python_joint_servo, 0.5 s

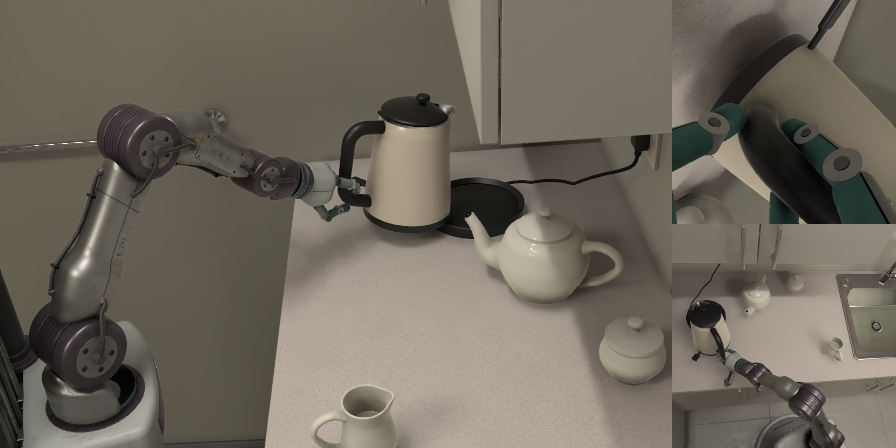R joints -28 28 107 -11 0, 539 255 106, 74 39 -55, 49 25 84, 13, tips 0 -30 121, 4 2 126, -5 3 125. Torso joints 577. Camera 206 -1058 913, 19 82 -54, 96 -28 -9
arm.servo_j([-0.487, 0.481, 1.866, -0.199, 0.005])
arm.gripper.move(0.013)
arm.move_thumb(0.000, -0.030, 0.121)
arm.move_index(0.004, 0.002, 0.126)
arm.move_middle(-0.005, 0.003, 0.125)
torso.move(0.577)

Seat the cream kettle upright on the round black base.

arm.servo_j([-0.512, 0.553, 1.931, -0.281, 0.009])
arm.gripper.move(0.012)
arm.move_thumb(0.000, -0.021, 0.119)
arm.move_index(-0.009, -0.005, 0.119)
arm.move_middle(0.007, -0.004, 0.118)
